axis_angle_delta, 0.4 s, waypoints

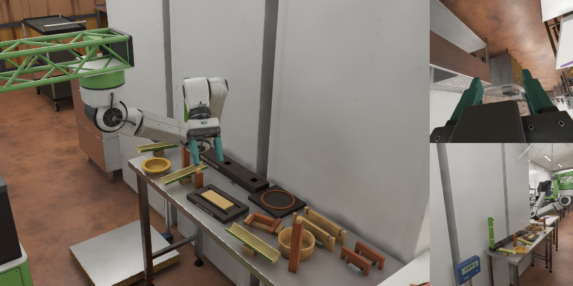R 489 -347 410, -23 -63 -74, 95 -30 -4, 63. Camera -197 -1295 1048, 54 72 -45, 80 -60 1

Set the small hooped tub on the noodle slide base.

position: 10.7 -1.8 -10.4; rotation: 0.19 0.03 0.98 25.8; gripper: 3.2
